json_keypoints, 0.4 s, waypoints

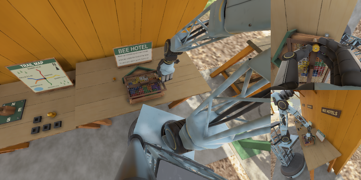R 433 162 145, -4 -3 -100, -75 -66 5, 23, tips 0 -24 176, 30 17 177, 0 22 178, -30 18 177. Base. Camera -3 224 760, 39 14 -91, 34 -94 0
{"arm": {"points": [438.0, 166.2, 264.5, 449.1, 176.3, 143.5, 416.9, 148.0, 145.8], "thumb": [0.0, -23.8, 176.0], "index": [30.3, 17.4, 176.8], "middle": [0.0, 22.4, 177.8], "ring": [-30.3, 17.9, 177.0]}, "base": [0.0, 0.0, 0.000]}

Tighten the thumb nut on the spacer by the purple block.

{"arm": {"points": [435.4, 166.8, 266.8, 442.4, 183.3, 145.7, 423.2, 138.6, 148.3], "thumb": [0.0, -27.4, 176.3], "index": [30.3, 20.9, 176.9], "middle": [0.0, 25.8, 177.8], "ring": [-30.3, 21.4, 177.0]}, "base": [-0.4, 0.0, 0.000]}
